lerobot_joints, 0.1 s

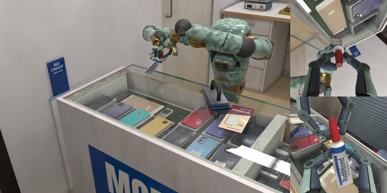R joints 94 78 -72 132 62 -35 105, 440 -151 135, 79 54 -30, 61 -70 36, 21, tips 0 -16 95, 0 16 96. L joints 116 9 -81 73 -65 71 35, 443 -127 162, 6 -60 -80, 84 -39 36, 14, tips 0 13 97, 0 -12 97. Torso joints 270. Camera 1450 636 652, -67 -57 -48, -63 77 -4
{"right_j1.pos": 93.6, "right_j2.pos": 77.8, "right_j3.pos": -71.9, "right_j4.pos": 132.0, "right_j5.pos": 62.3, "right_j6.pos": -34.8, "right_j7.pos": 105.4, "right_grip.pos": 25, "right_thumb_x.pos": 0.0, "right_thumb_y.pos": -15.8, "right_thumb_z.pos": 95.1, "right_index_x.pos": 0.0, "right_index_y.pos": 16.1, "right_index_z.pos": 96.3, "left_j1.pos": 116.2, "left_j2.pos": 9.4, "left_j3.pos": -80.7, "left_j4.pos": 72.7, "left_j5.pos": -64.8, "left_j6.pos": 70.9, "left_j7.pos": 35.4, "left_grip.pos": 17, "left_thumb_x.pos": 0.0, "left_thumb_y.pos": 13.1, "left_thumb_z.pos": 96.8, "left_index_x.pos": 0.0, "left_index_y.pos": -12.1, "left_index_z.pos": 96.7, "t1.pos": 270.0}

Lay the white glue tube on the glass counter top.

{"right_j1.pos": 93.6, "right_j2.pos": 77.8, "right_j3.pos": -71.9, "right_j4.pos": 132.0, "right_j5.pos": 62.3, "right_j6.pos": -34.8, "right_j7.pos": 105.4, "right_grip.pos": 7, "right_thumb_x.pos": 0.0, "right_thumb_y.pos": 13.1, "right_thumb_z.pos": 76.2, "right_index_x.pos": 0.0, "right_index_y.pos": -23.0, "right_index_z.pos": 63.3, "left_j1.pos": 116.2, "left_j2.pos": 9.4, "left_j3.pos": -80.8, "left_j4.pos": 72.7, "left_j5.pos": -64.8, "left_j6.pos": 70.9, "left_j7.pos": 35.4, "left_grip.pos": 0, "left_thumb_x.pos": 0.0, "left_thumb_y.pos": 0.1, "left_thumb_z.pos": 91.8, "left_index_x.pos": 0.0, "left_index_y.pos": 1.0, "left_index_z.pos": 90.7, "t1.pos": 270.0}
